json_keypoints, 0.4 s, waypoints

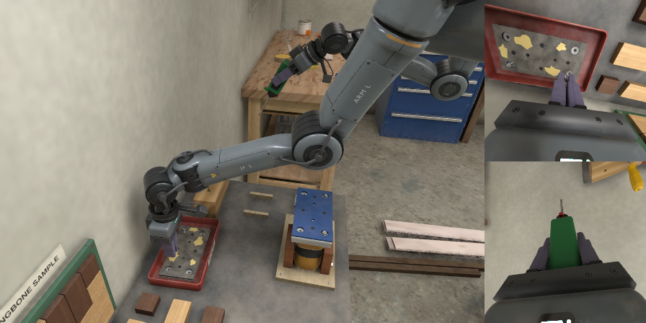R 533 -13 1190, 68 32 -66, -43 90 0, 46. L 407 520 893, 1 -1 -100, -61 79 -1, 8. Base. Camera -162 805 1564, 61 -57 -55, -69 -73 0
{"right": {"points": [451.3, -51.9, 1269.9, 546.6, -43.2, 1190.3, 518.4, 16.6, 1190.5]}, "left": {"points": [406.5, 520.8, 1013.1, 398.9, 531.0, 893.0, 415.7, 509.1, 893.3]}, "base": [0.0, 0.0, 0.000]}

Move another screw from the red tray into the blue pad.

{"right": {"points": [450.9, -52.9, 1270.5, 544.3, -39.8, 1191.2, 520.2, 11.1, 1191.2]}, "left": {"points": [378.7, 398.2, 1064.0, 372.8, 406.1, 944.0, 385.0, 390.2, 944.0]}}
